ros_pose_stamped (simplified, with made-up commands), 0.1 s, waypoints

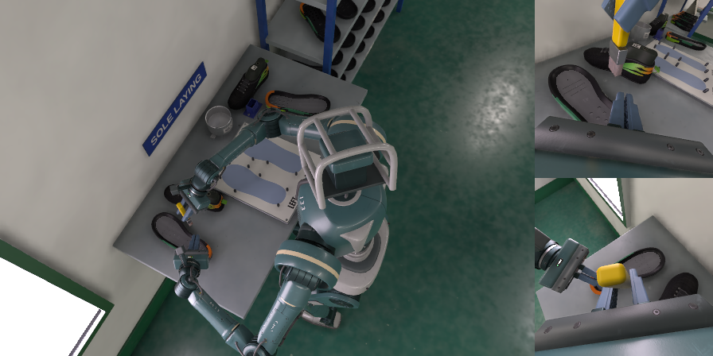R 510 153 186, 32 52 -79, 87 -49 3, 21. L 464 193 90, 35 -82 -46, -92 -38 -1, 2. Base. Camera -65 558 1715, 22 -37 -90, -92 -39 -6
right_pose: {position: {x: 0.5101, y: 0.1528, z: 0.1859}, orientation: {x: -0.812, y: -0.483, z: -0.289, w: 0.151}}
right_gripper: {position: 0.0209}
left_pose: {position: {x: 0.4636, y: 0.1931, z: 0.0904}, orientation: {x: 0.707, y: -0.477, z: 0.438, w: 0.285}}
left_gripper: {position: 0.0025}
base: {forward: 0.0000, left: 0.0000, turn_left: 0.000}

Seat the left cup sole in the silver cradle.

right_pose: {position: {x: 0.5103, y: 0.1521, z: 0.1858}, orientation: {x: -0.812, y: -0.483, z: -0.289, w: 0.151}}
right_gripper: {position: 0.0000}
left_pose: {position: {x: 0.4632, y: 0.1939, z: 0.0899}, orientation: {x: 0.707, y: -0.477, z: 0.437, w: 0.285}}
left_gripper: {position: 0.0062}
base: {forward: -0.0226, left: -0.0500, turn_left: 0.049}
